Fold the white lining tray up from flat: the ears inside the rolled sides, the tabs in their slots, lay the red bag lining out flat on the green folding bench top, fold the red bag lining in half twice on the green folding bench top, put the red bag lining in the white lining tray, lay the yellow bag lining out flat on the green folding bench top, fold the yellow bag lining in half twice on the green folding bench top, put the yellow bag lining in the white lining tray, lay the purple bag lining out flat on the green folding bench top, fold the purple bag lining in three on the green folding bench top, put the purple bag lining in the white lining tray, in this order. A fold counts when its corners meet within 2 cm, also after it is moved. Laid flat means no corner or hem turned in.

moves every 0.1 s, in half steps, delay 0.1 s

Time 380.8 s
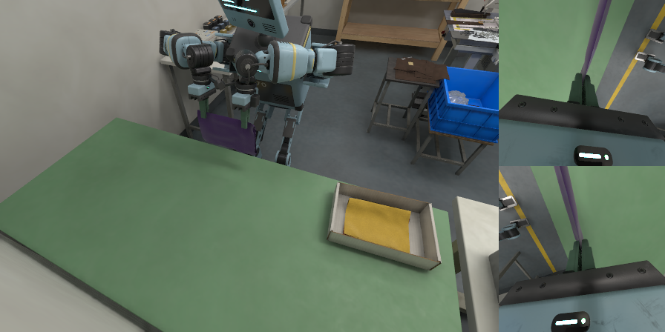C547 R452629437492598481460479411003e414586511 L490627420491598481540521589003e571582443

R500500500 B501506500
B502508500
B502511500
B502513500
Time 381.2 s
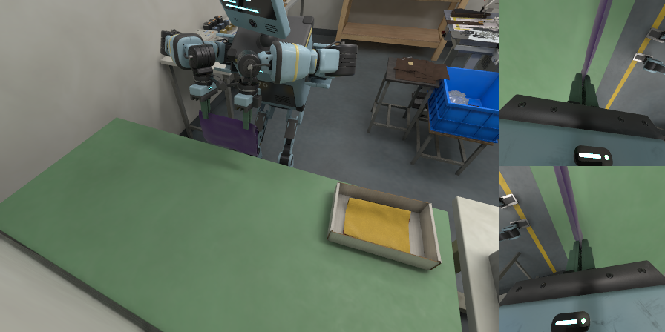C547 R454629435492598481460479411003e417586509 L493627418491598481540521589003e573582441

B503515500
B503517500
B504519500
B504521500
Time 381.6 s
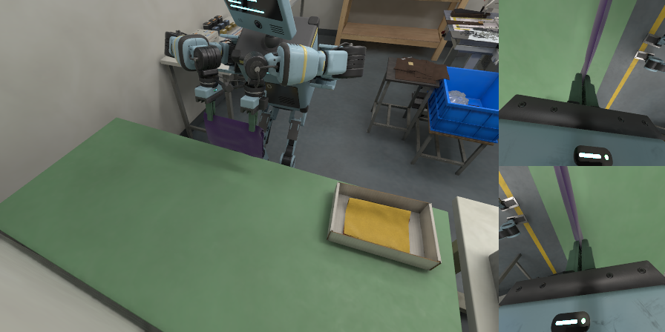C547 R460629431492598481460479411003e423586505 L499627414491598481540520589003e579582437

B504523500
B504525500
B505527500
B506529500
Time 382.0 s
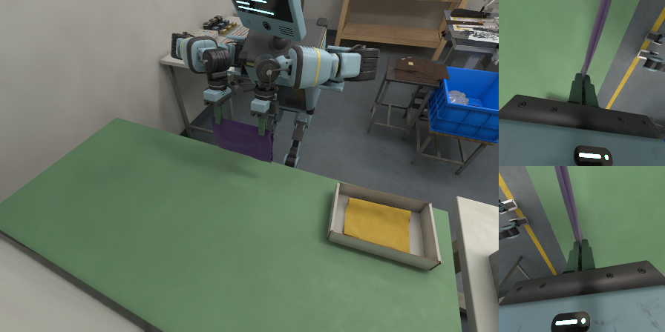C547 R469629425492598481460479411003e432586499 L507627408491598481540521589003e588582431

B506531500
B506532500
B506534500
B506535500
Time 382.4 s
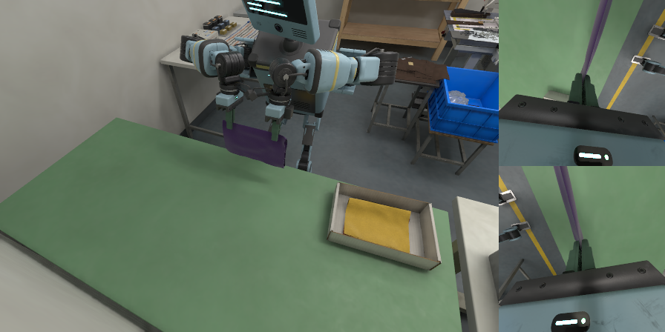C547 R481629417492598481460479411003e443586491 L519627399491598481540520589003e600582423

B507536500
B507537500
B507538500
B507539500
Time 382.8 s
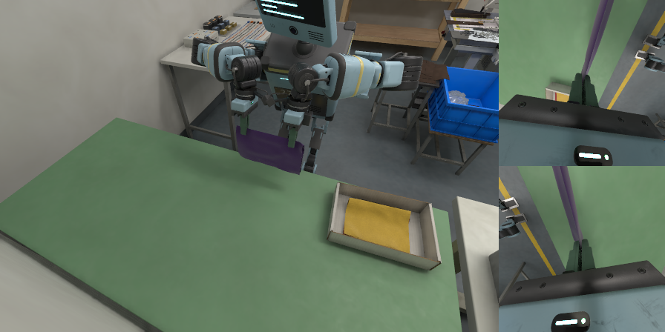C547 R494629408492598481460479411003e456586482 L532627390491598481540520589003e613582414

B507539500
B507540500
B508541500
B508541500
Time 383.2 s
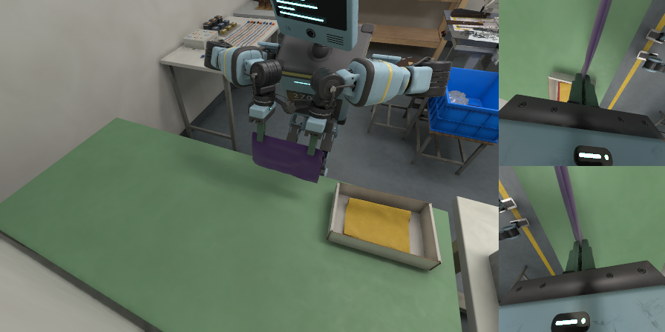C547 R506629399492598481460479411003e467586474 L545627382491598481540520589003e624582406

B508541500
B507540501
B507540500
B507541500
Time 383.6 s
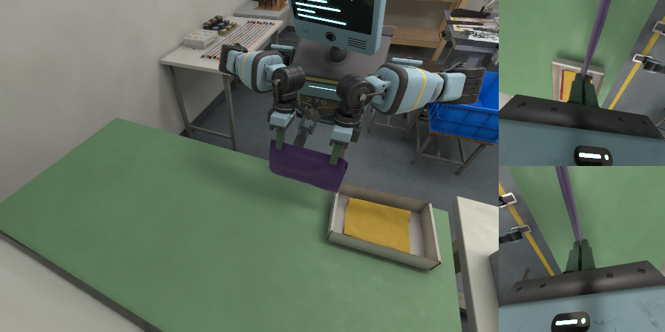C547 R523629388492598481460479411003e485586461 L561627370491598481540520589003e642582394

B508540500
B508540500
B507539500
B507538500
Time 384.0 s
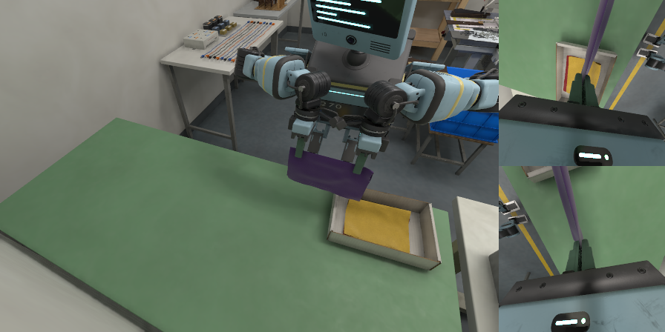C547 R538629377492598481460479411003e500586451 L576627360491598482540520589003e657582384

B507537500
B507536500
B506534500
B506533500
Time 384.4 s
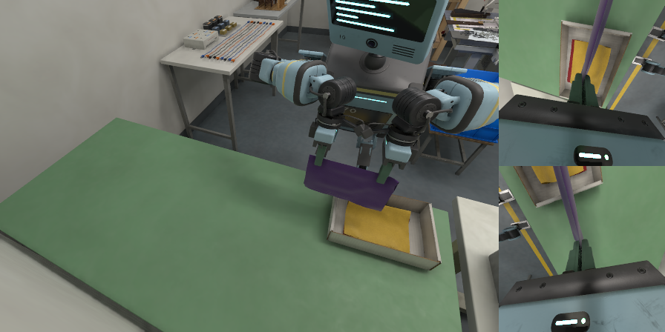C547 R549629369492598481460479411003e510586444 L587627352491598482540520589003e666582377

B506532500
B506531500
B505529500
B505528500
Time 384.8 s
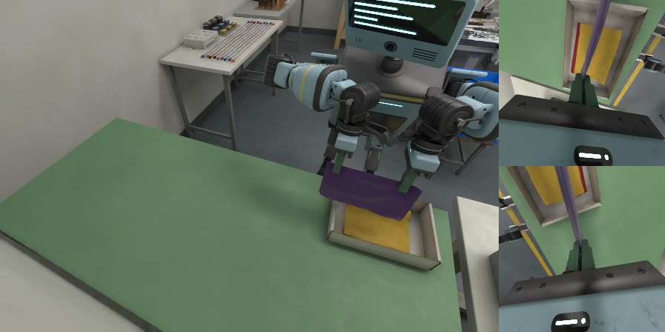C547 R562629361492598481460479411003e524586435 L600627343491598482540520589003e681582367

B505526500
B504524500
B504521500
B504519500
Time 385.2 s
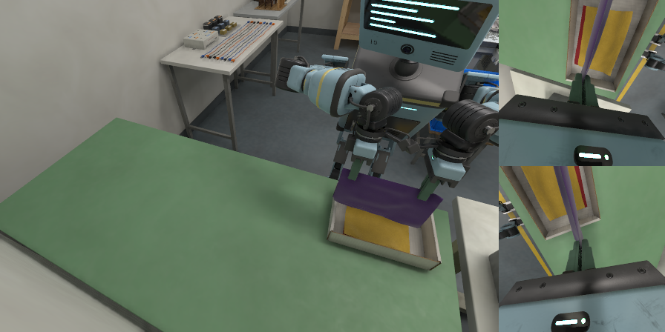C547 R571629355492598481460479411003e533586429 L609627337491598482540520589003e689582361

B503517500
B502515500
B502513500
B502511500
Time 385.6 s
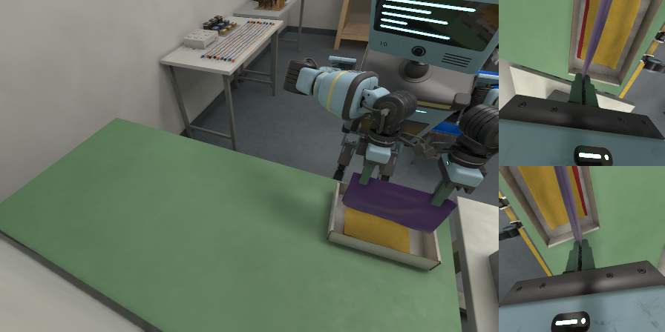C547 R576629351492598481460479411003e538586425 L614627333491598481540520589003e695582357

B502508500
B501506500
hold
B500501500
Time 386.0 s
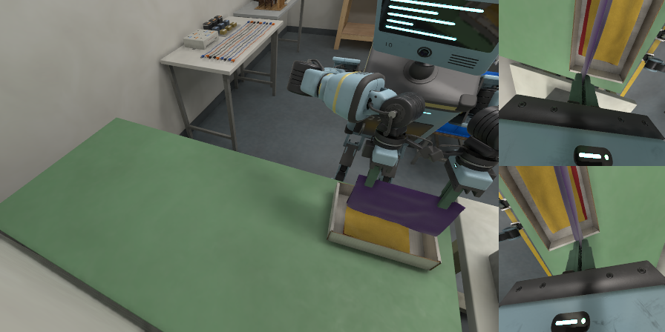C547 R578629349492598481460479411003e541586423 L617627332491598482540520589003e697582355

hold
hold
hold
hold
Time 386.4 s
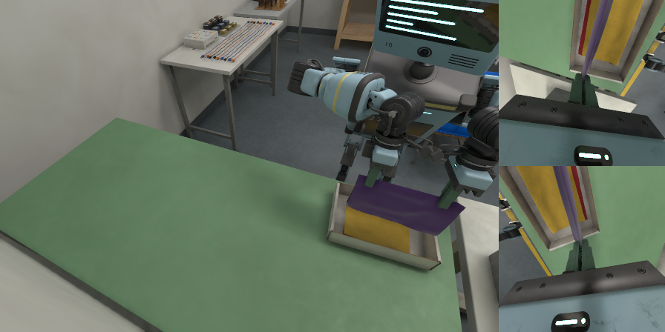C547 R578629349492598481460479411003e540586423 L617627332491598481540520589003e697582355

hold
hold
hold
hold
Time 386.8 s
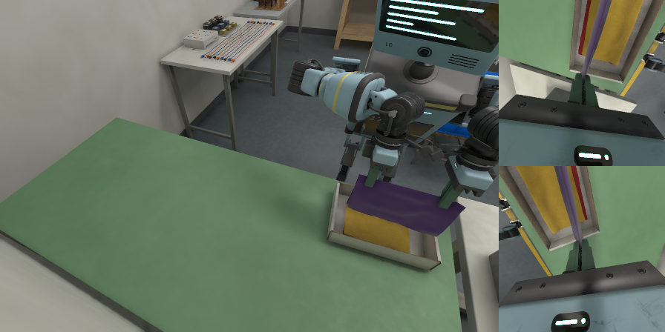C547 R578629349492598481460479411003e541586423 L617627332491598481540520589003e697582355

hold
R499500499 L499500499
R493504484496496501500 L495504489496496501500
R484508468493492504500 L488508476491492503500
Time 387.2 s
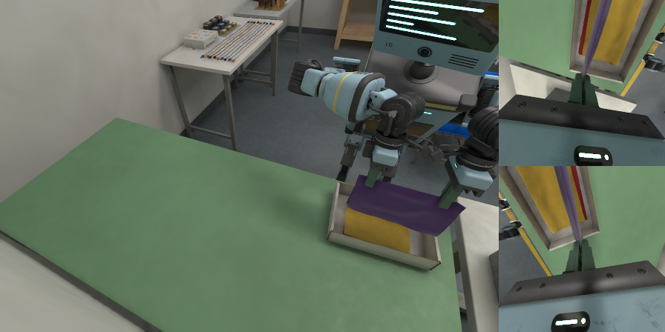C547 R578629348491598480461478411003e541586423 L616628331491598480539522589003e697582355

R477518453489490505500 L484518463486490505500
R475530444484490507500 L480530456483488505500
R480546456484492507500 L484546463484492507500
R488558473486496505500e487522498 L491558476486496505500e500518492
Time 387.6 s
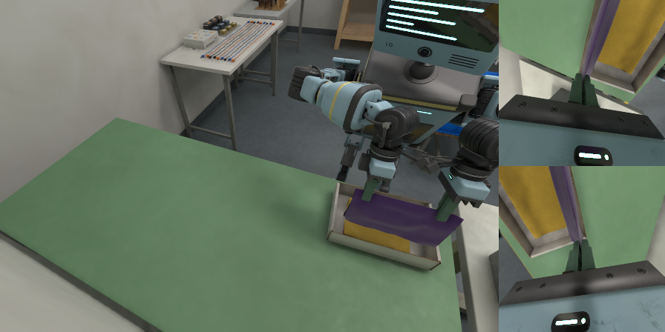C547 R573635338489595470468468411003e540591421 L612634323489595469532533589003e694585354

R496558490490500504500 L499560493490500504500e507512493
R501554507494500503500 L504554510e509516492
R509548527496500501500 L510548529497500500500e516512493
R513544543496500501500 L516544543497500500500e518504496
